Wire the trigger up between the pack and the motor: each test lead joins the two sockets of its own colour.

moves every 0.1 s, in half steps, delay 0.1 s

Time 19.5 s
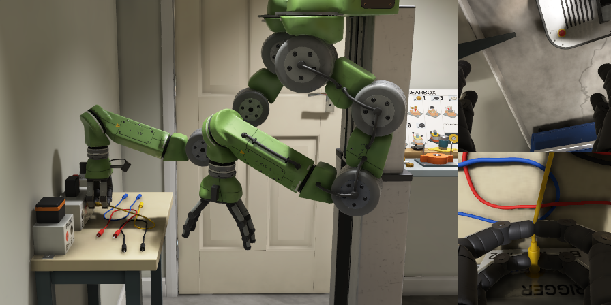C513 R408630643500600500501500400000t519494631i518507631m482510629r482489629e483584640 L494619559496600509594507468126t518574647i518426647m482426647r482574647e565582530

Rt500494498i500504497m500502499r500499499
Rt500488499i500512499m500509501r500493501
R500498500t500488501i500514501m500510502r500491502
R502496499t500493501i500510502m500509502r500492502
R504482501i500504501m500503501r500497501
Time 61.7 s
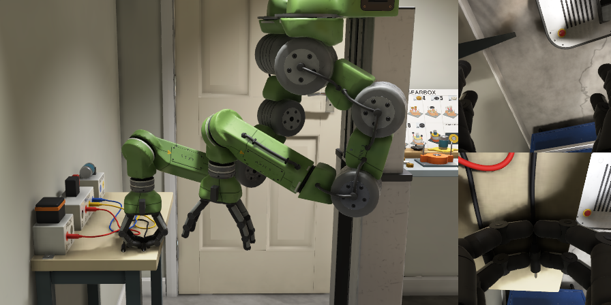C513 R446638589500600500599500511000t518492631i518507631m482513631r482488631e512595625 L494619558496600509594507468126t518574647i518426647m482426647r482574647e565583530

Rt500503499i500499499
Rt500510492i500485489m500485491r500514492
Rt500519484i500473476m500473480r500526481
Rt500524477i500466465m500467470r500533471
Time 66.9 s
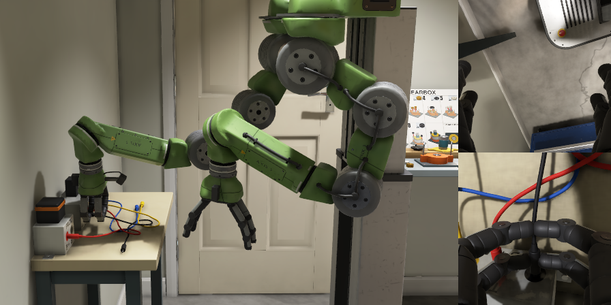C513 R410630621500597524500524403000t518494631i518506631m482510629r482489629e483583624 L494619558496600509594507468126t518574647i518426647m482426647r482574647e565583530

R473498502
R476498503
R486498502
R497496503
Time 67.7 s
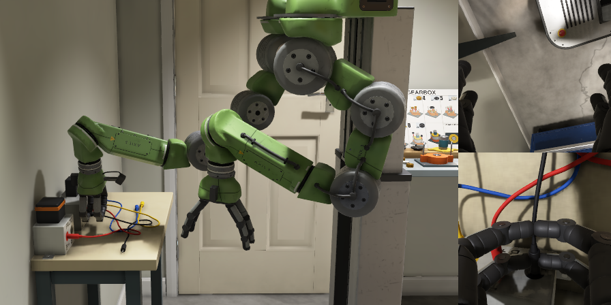C513 R409630621499597524500524403000t518494631i518506631m482510629r482489629e483584624 L493619558496600509595507468126t518574647i518426647m482426647r482574647e565583530

R496498501
hold
hold
hold
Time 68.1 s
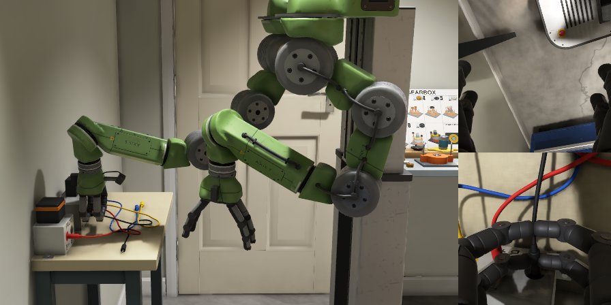C513 R409630621499597524500524403000t518494631i518506631m482510629r482489629e482583624 L494619558496600509594507468126t518574647i518426647m482426647r482574647e565583530

R501500502t500520481i500469471m500471476r500530476
Rt500509491i500484486m500484489r500517489
Rt500494498i500504497m500501499r500499499
R501500502t500488500i500512500m500509501r500492501
R501500502t500488500i500514500m500509501r500491501
R502496499t500492501i500511502m500509502r500491502
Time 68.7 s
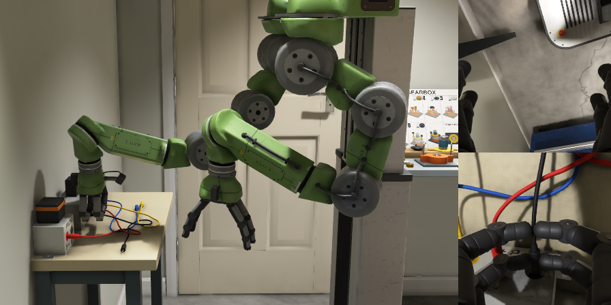C513 R409630621499597524500524403006t518488630i518509629m482513629r482487629e483583624 L494619558496600509594507468126t518574647i518426647m482426647r482574647e565583530

R505482496t500498501i500504501m500503501r500497501
R511470495499500502500
R516468499492506515500t500501500
R523474508486514525500
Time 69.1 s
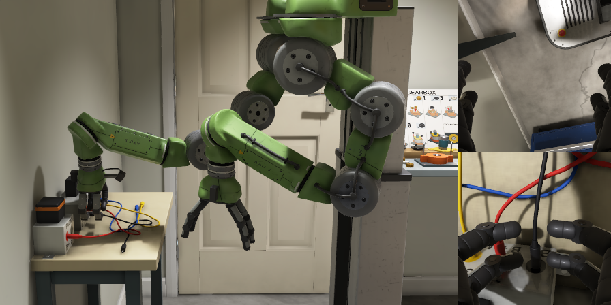C513 R409627621499597524500524403023t518481631i518519631m482520631r482480631e483583624 L493619558496600509594507468126t518574647i518426647m482426647r482574647e565583530

R528478519481520533500
R532480524476526538500
R533484528474530539500
R532488530473530535500
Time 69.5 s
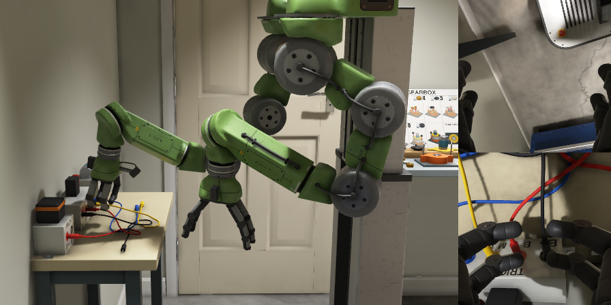C513 R414622623478597512482508402022t518481631i518519631m482519631r482481631e497592630 L494619558496600509594507468126t518574647i518426647m482426647r482574647e565583530

R529488529473530529500
R529490529475532522500
R530492531478532517500
R530494531481532512500
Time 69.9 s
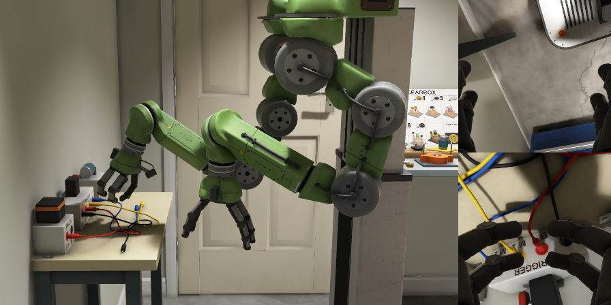C513 R420619629458591501461483410022t518481631i518519631m482519631r482481631e513600635 L494619558496600509594507468126t518574647i518426647m482426647r482574647e565583530

R528494531483532505500
R528496531484532501500
R527496529487532500500
R527496529491534497500
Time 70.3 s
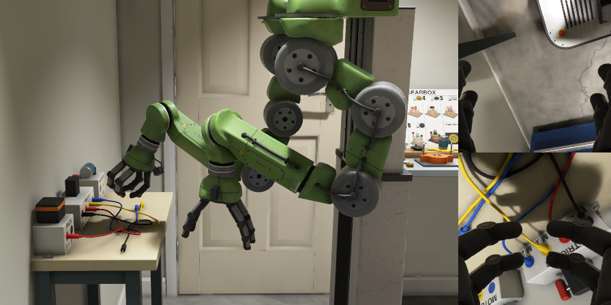C513 R425618635453588499444470423022t518481631i518519631m482519631r482481631e521602637 L494619558496600509594507468126t518574647i518426647m482426647r482574647e565583530

R526496530490534495500
R524498531490534495500
R524500532493534496500
R526500532493534496500
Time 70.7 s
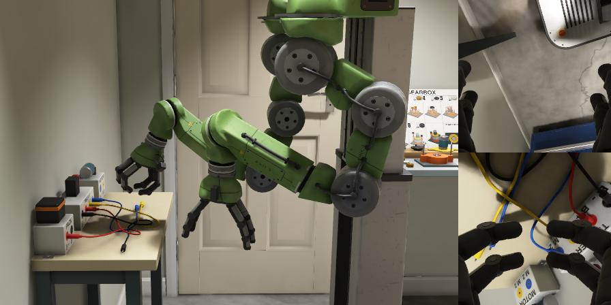C513 R431617643456590504425465444022t518481631i518519631m482519631r482481631e524602638 L494619558496600509594507468126t518574647i518426647m482426647r482574647e565583530

R524502532491534498500
R524504532490534501500
R522506531490530503500
R519506528489528505500
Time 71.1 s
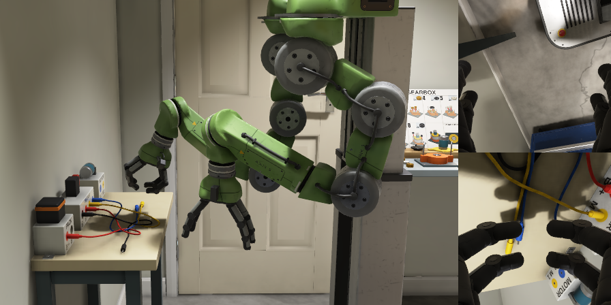C513 R437618650458591508413463468022t518481631i518519631m482519631r482481631e527603638 L494619558496600509594507468126t518574647i518426647m482426647r482574647e565583530

R513508523490522507500
R509508516492516507500
hold
R502500501
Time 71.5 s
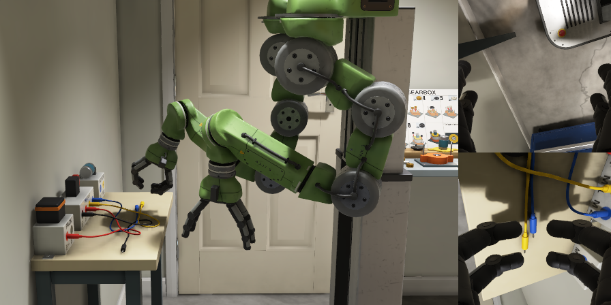C513 R439620655456589508411457486022t518481631i518519631m482519631r482481631e532603638 L494619559496600509594507468126t518574647i518426647m482426647r482574647e565583530

hold
hold
R488516503499496484500
R476534505497490468500
R466544506496486459500
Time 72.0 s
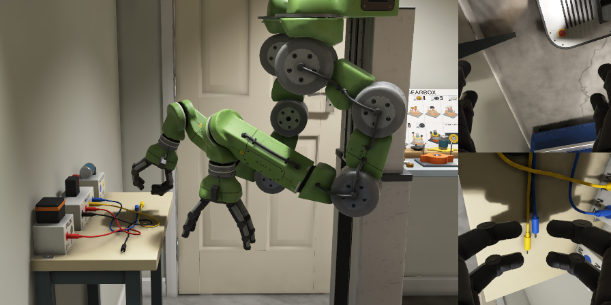C513 R439620655457590508410458486022t518481631i518519631m482519631r482481631e529603639 L494619558496600509594507468126t518574647i518426647m482426647r482574647e565583530

R468550505495484456500
R474546504495486456500
R482540503495488462500
R492530500498492478500
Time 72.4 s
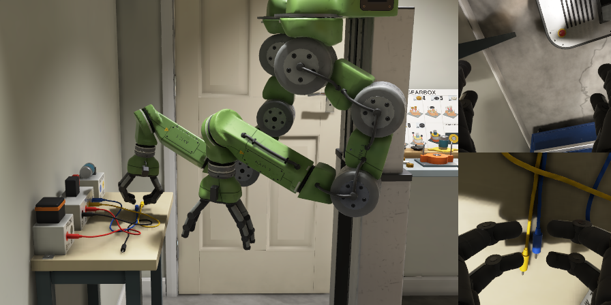C513 R434631656486599502403487478022t518481631i518519631m482519631r482481631e509598642 L494619559496600509594507468126t518574647i518426647m482426647r482574647e565583530

R500522500t500502500i500497500m500497500r500503500
R504516499t500505500i500495500m500495500r500505500
R502508499i500495500m500495500r500505500
R502504499t500503500i500495500m500495500r500505500
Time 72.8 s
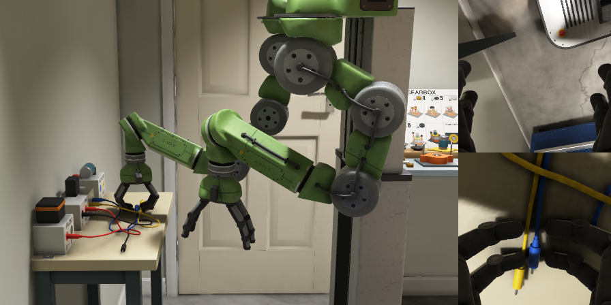C513 R432637656501600500404501473019t518482631i518518631m482518631r482482631e504597643 L494619559496600509594507468126t518574647i518426647m482426647r482574647e565583530

Rt500503500i500495500m500495500r500505500
Rt500503500i500495500m500495500r500505501
Rt500503500i500494500m500499500r500504501
Rt500504500i500494500r500499501
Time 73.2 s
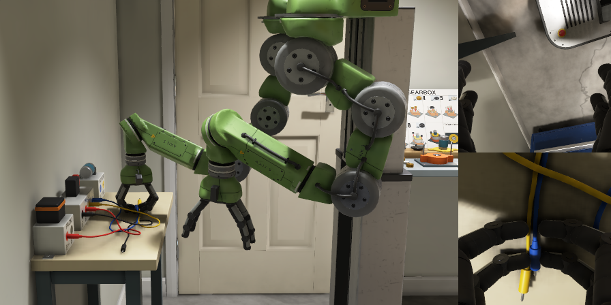C513 R432638656500600501404500473008t518487631i518512631m482512631r482488630e505597643 L494619558496600509594507468126t518574647i518426647m482426647r482574647e565583530

Rt500504500i500494500m500500499r500499500
Rt500505500i500494499
Rt500505499i500493499
Rt500505496i500491494m500492496r500507497
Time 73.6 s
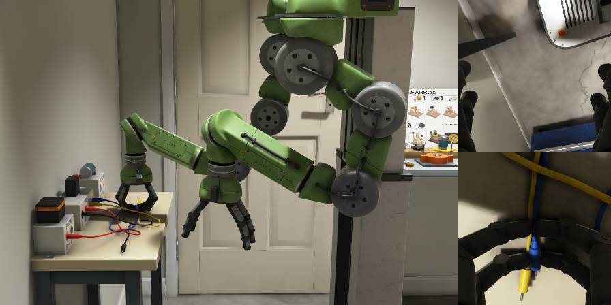C513 R432638656500600501404500473000t518490632i518507632m482513631r482488630e505597643 L494619558496600509594507468126t518574647i518426647m482426647r482574647e565583530

Rt500514489i500478483m500478486r500521487
Rt500522481i500469470m500469475r500530476
Rt500524479i500467467m500468471r500532472
Rm500469472
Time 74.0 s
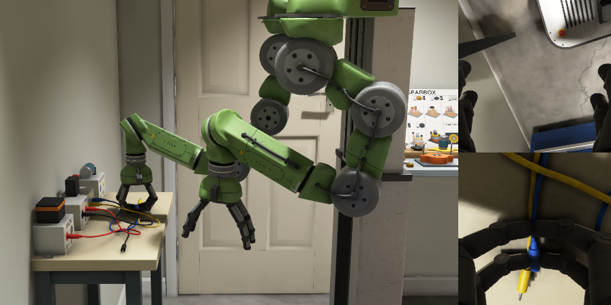C513 R432638656500600501404500473000t518491631i518505631m482510630r482489630e505597643 L494619558496600509594507468126t518574647i518426647m482426647r482574647e565583530

hold
hold
hold
R501490502
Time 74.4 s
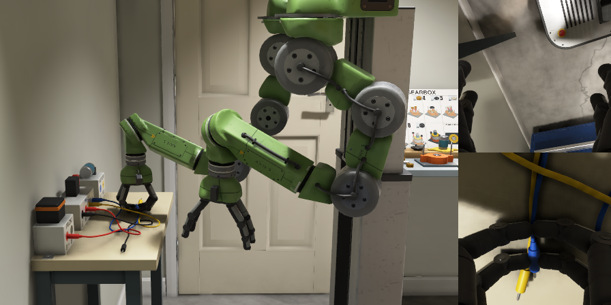C513 R432638656500600501404500473000t517491631i518505631m482510629r482489630e505597643 L494619558496600509594507468126t518574647i518426647m482426647r482574647e565583530

R499480502501498502500
R493470512503490512500
R490462522506478521500
R486454529511466530500
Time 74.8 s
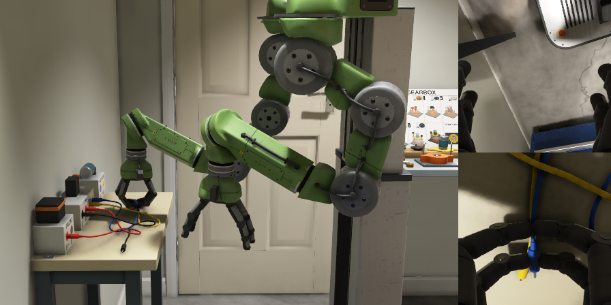C513 R431634658494600502405495468000t517491631i518505631m482510629r482489630e505597643 L493619559496600509594507468126t518574647i518426647m482426647r482574647e565583530

R482450532515460535500
R481452535520458534500
R482452537523456529500
R483454541524454518500
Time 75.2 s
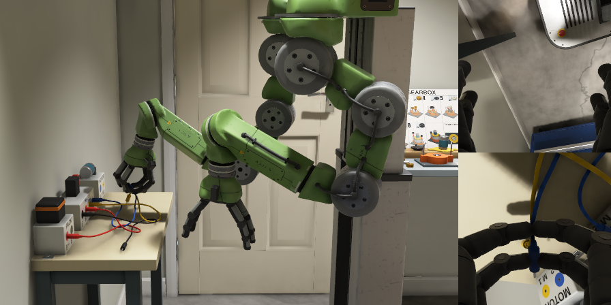C513 R426623665469595509422480440000t517491631i518505631m482510629r482489630e511599643 L494619559496600509594507468126t518574647i518426647m482426647r482574647e565583530

R485458546525456507500
R484468553522458498500
R485484555519456486500
R486512550513456473500
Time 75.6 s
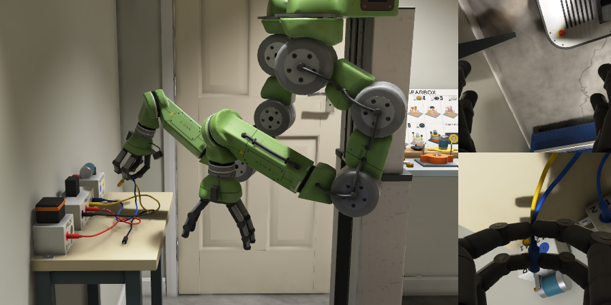C513 R422616674462592512444488418000t517492631i518505631m482510629r482489630e509597646 L494619558496600509594507468126t518574647i518426647m482426647r482574647e565583530

R487536539506456465500
R486550523499456461500
R484550511495458462500
R487540504493466469500
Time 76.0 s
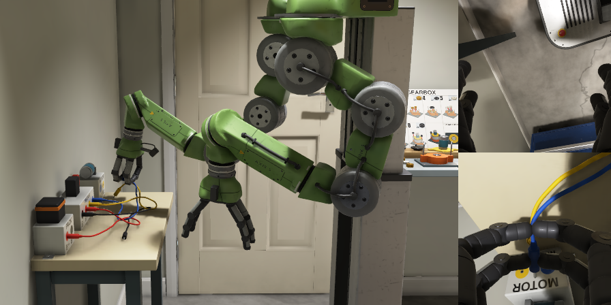C513 R419624683485599506477502403000t517491631i518505631m482510629r482489630e497591653 L494619559496600509594507468126t518574647i518426647m482426647r482574647e565583530

R490526501493476475500
R496512501496488487500
hold
hold
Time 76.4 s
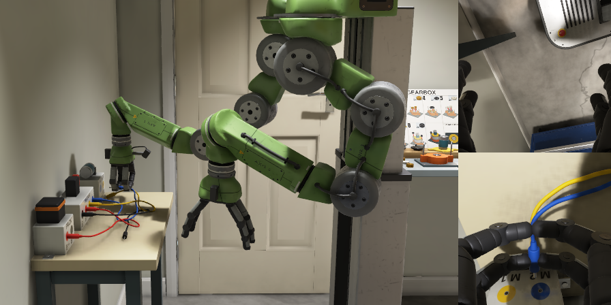C513 R417630684500600500492500400000t517491631i518505631m482510629r482489630e487584656 L493619559496600509594507468126t518574647i518426647m482426647r482574647e565583530

hold
hold
hold
hold
R501498498
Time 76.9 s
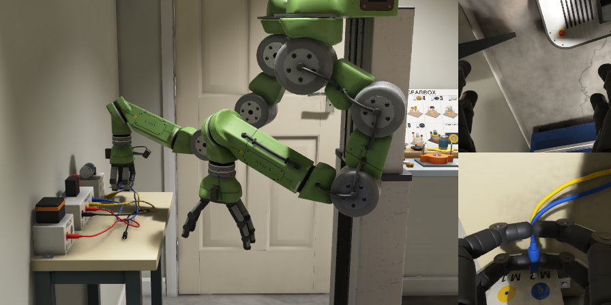C513 R417629684500600500492500400000t517491631i518505631m482510629r482489630e487584656 L494619559496600509594507468126t518574647i518426647m482426647r482574647e565583530

hold
hold
hold
hold
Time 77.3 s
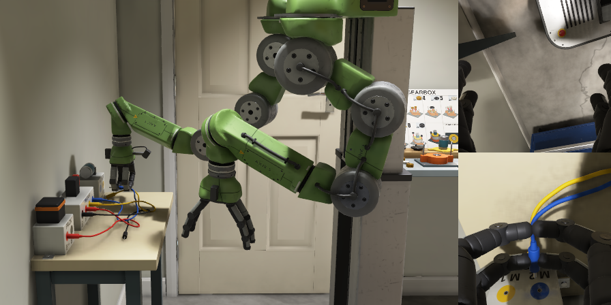C513 R417629683500600500492500400000t517491631i518505631m482510629r482489630e487584656 L494619559496600509594507468126t518574647i518426647m482426647r482574647e565583530

hold
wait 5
R490500501500488500500
R478502502500480500500
R475502501500484500500
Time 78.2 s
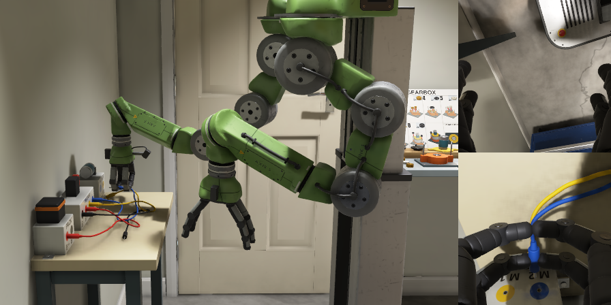C513 R416630683500600500495500400000t517491631i518505631m482510629r482489630e487584656 L494619559496600509594507468126t518574647i518426647m482426647r482574647e565583530

R477500499
R481500499
R483506499
R483508499
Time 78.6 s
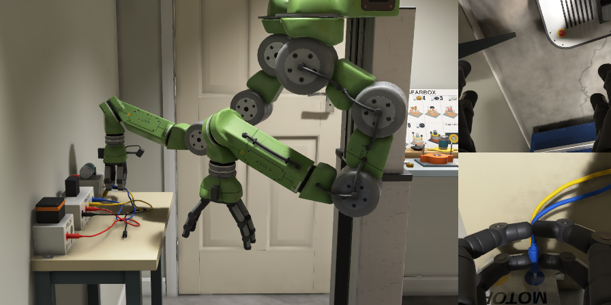C513 R412629684499600500502500400000t517491631i518505631m482510629r482489629e482581657 L494619558496600509594507468126t518574647i518426647m482426647r482574647e565583530

R482510501m500468473r500532474
Rt501523480
R484510503
hold
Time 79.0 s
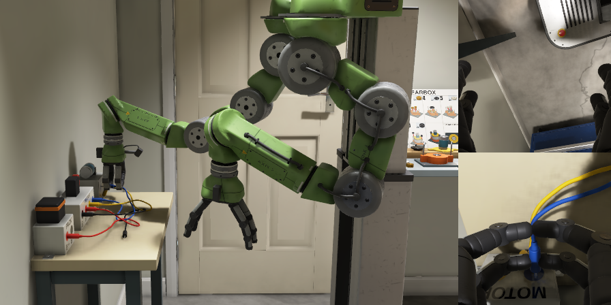C513 R410628683499600500502500400000t517492631i518505631m482510629r482489628e481580657 L495619558495599509594507468126t518574647i518426647m482426647r482574647e565583530

hold
hold
R480504502
R474498504
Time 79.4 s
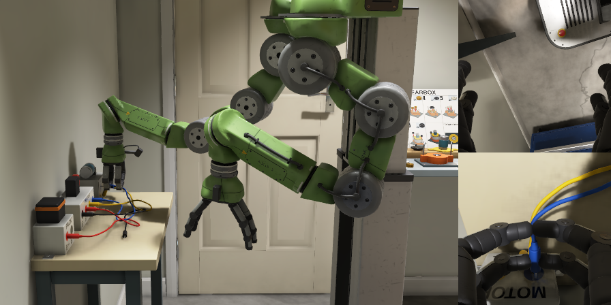C513 R410629683498600501502501400000t518492631i518505631m482510629r482489628e481580657 L495619558495599509594507468126t518574647i518426647m482426647r482574647e565583530

R463498503
R455500503
R459502502
R471502500
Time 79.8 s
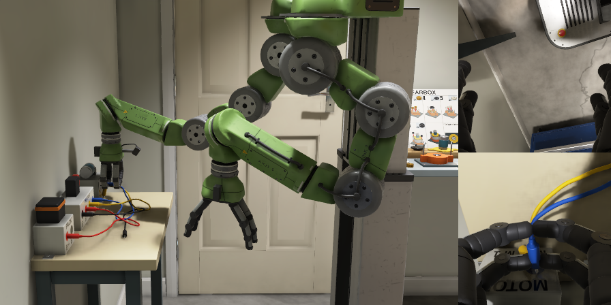C513 R408628684499600500501500400000t518492631i518505631m482510629r482490628e478577658 L495619558495599509594507468126t518574647i518426647m482426647r482574647e565583530

R491498498
R508494500t501523479m500468472r500532472
R518492497t501524479m500468471
R516492497
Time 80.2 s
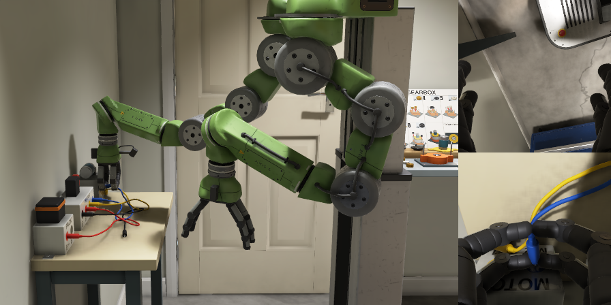C513 R407629684500600500502500400000t518492631i518505631m482510630r482489630e479578658 L493619559496600509595507468126t518574647i518426647m482426647r482574647e565583530

R510494497
R502498499
Ri500467467
hold
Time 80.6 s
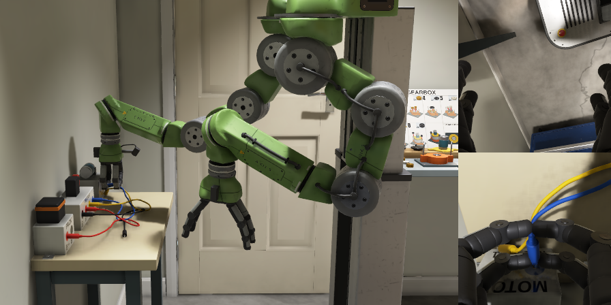C513 R409628684500600500502500400000t519492631i518505631m482510630r482489630e480579658 L494619558496600509595507468126t518574647i518426647m482426647r482574647e565583530

hold
hold
R502496499
hold
